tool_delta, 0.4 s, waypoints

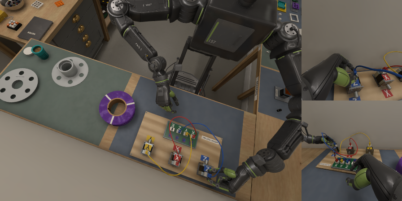R 163 625 196, 66 69 -29, -37 -4 -93, 14, tips 14 26 124, 15 67 125, 6 44 74, -10 40 66, -21 39 60. L 298 636 -100, -72 68 16, 24 3 97, 6, tips 17 -32 124, 19 -62 127, 7 -45 63, -10 -43 56, -22 -42 51. Base. Camera 717, 6 94 34, 100 -7 0

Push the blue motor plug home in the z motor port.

R500499500500500500499t500500500i500500500m500500500r500500500l499500499 L521500487498498504504t499503500i497497498m499502510r500503509l500502507 B500500500
